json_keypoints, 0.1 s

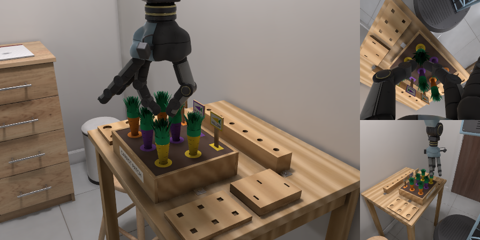R 385 136 203, 0 0 -100, -79 61 0, 12, tips 0 -19 175, 30 125 157, 0 17 178, -30 125 157. Camera 217 -503 472, 28 87 -42, 95 -31 0
{"arm": {"points": [385.5, 136.1, 322.9, 398.0, 125.8, 203.0, 372.8, 145.4, 202.9], "thumb": [0.0, -18.6, 175.2], "index": [30.3, 124.9, 156.8], "middle": [0.0, 16.6, 177.7], "ring": [-30.3, 124.7, 157.0]}}

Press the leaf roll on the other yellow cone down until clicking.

{"arm": {"points": [382.3, 135.5, 321.5, 395.1, 124.8, 201.5, 368.6, 145.4, 201.5], "thumb": [0.0, -19.3, 175.4], "index": [30.3, 125.0, 157.0], "middle": [0.0, 17.1, 177.9], "ring": [-30.3, 124.7, 157.1]}}
